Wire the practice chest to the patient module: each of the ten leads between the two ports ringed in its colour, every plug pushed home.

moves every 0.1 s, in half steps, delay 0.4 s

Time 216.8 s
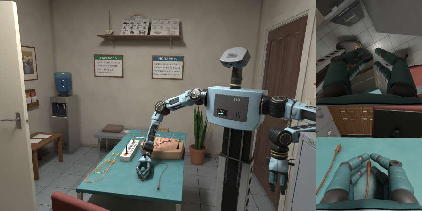C512 R482671537491542410401500510000t518494631i519509631m481511632r481486632e513581614 L632626442508599494438500421024t519520631i519480631m481480631r481520631e702560457

hold
hold
Rr499515493
Rr499515494
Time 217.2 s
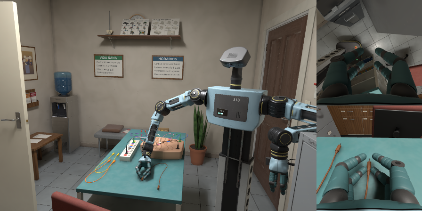C512 R482671537491542410401500510014t518485631i519515631m481510631r481487631e513581614 L632626442508599494438500421024t519520631i519480631m481480631r481520631e702560457

Rr499515494
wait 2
R501482502501500502500
R501460504502498503500
R506432511505496514500
R512410523511492524500
R521388534516486538500
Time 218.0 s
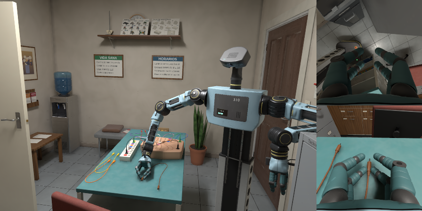C512 R482671537491542410401500510017t518483631i519517631m481510630r481488631e513581614 L632626442508599494438500421024t519520631i519480631m481480631r481520631e702560457

R527374547523478548500
R534368559526472555500
R538372571530468560500e559358563
R545388587532464563500
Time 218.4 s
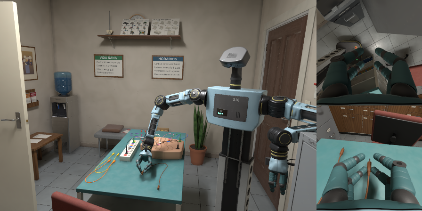C512 R483659539489546412401490507017t518483631i519517631m481510630r481488631e512572620 L632626442508599494438500421024t519520631i519480631m481480631r481520631e702560457

R548408601533462565500
R550436617535458564500
R552460626537456563500
R551484632539454559500
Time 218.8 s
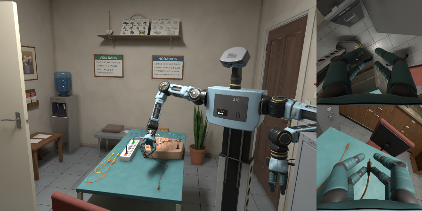C512 R489637550485556419410457487017t518483631i519517631m481510630r481488631e519547632 L632626442508599494438500421024t519520631i519480631m481480631r481520631e702560457

R550498635540452557500
R547506637542450553500
R546508638544448552500
R545508641544446549500
